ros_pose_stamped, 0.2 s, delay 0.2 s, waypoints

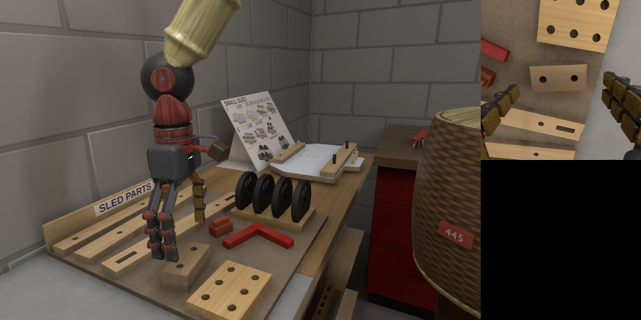R 641 -185 96, -1 0 -100, 61 79 0, 120. Base. Camera 707 321 390, -32 -90 -29, -94 34 -3
pose: {position: {x: 0.6406, y: -0.1850, z: 0.0958}, orientation: {x: -0.323, y: -0.946, z: 0.000, w: 0.004}}
gripper: {position: 0.1197}
base: {forward: 0.0000, left: 0.0000, turn_left: 0.000}

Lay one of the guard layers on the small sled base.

pose: {position: {x: 0.6394, y: -0.1856, z: 0.0886}, orientation: {x: -0.328, y: -0.945, z: -0.003, w: 0.001}}
